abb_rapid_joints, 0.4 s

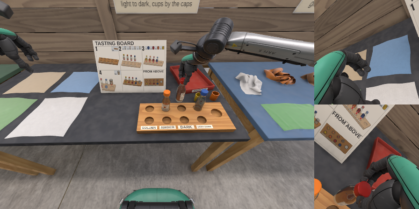R joints 110 49 -94 108 -112 69 -123, 560 -124 179, 1 1 -100, 99 14 1, 22, tips 15 27 124, 23 65 125, 7 63 125, -10 43 56, -22 42 51. L joints 13 105 10 109 73 -65 52, 522 456 277, 17 7 -98, -89 -41 -18, 56, tips 15 -11 124, 24 -82 125, 6 -82 125, -10 -41 66, -21 -39 60. Torso joints 220. Base. Head 0 38. Camera 152 0 449, 68 0 -73, 0 -100 0
T_ROB_R: MoveAbsJ [110.3,48.7,-93.9,108.2,-111.7,69.4,-123.4], vmax, fine, tool0;
T_ROB_R: g_MoveTo 21.8;
T_ROB_R: Set_thumb [15.2,26.9,124.2];
T_ROB_R: Set_index [23.3,64.8,125.0];
T_ROB_R: Set_middle [7.2,62.6,125.2];
T_ROB_R: Set_ring [-10.4,42.6,55.8];
T_ROB_R: Set_little [-22.0,42.0,51.0];
T_ROB_L: MoveAbsJ [12.6,104.6,9.7,109.0,72.8,-65.3,51.7], vmax, fine, tool0;
T_ROB_L: g_MoveTo 55.6;
T_ROB_L: Set_thumb [14.9,-11.5,124.4];
T_ROB_L: Set_index [23.8,-82.0,125.3];
T_ROB_L: Set_middle [5.8,-82.1,125.4];
T_ROB_L: Set_ring [-10.0,-40.5,66.1];
T_ROB_L: Set_little [-21.4,-39.1,59.7];
Set_torso [219.9];
Set_base [0.0,0.0,0.0];
Set_head [-0.1,38.1];

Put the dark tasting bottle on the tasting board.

T_ROB_R: MoveAbsJ [110.3,54.4,-94.8,117.7,-113.5,70.5,-119.5], vmax, fine, tool0;
T_ROB_R: g_MoveTo 6.8;
T_ROB_R: Set_thumb [18.2,56.8,113.2];
T_ROB_R: Set_index [21.3,50.3,120.2];
T_ROB_R: Set_middle [5.9,47.5,118.2];
T_ROB_R: Set_ring [-10.6,42.9,55.7];
T_ROB_R: Set_little [-21.3,41.2,51.5];
T_ROB_L: MoveAbsJ [12.6,104.7,9.8,109.0,72.9,-65.3,51.7], vmax, fine, tool0;
T_ROB_L: g_MoveTo 55.3;
T_ROB_L: Set_thumb [14.9,-11.8,124.4];
T_ROB_L: Set_index [23.8,-82.2,125.3];
T_ROB_L: Set_middle [5.8,-82.2,125.3];
T_ROB_L: Set_ring [-10.1,-40.6,65.9];
T_ROB_L: Set_little [-21.0,-39.2,60.1];
Set_base [0.1,0.2,0.0];
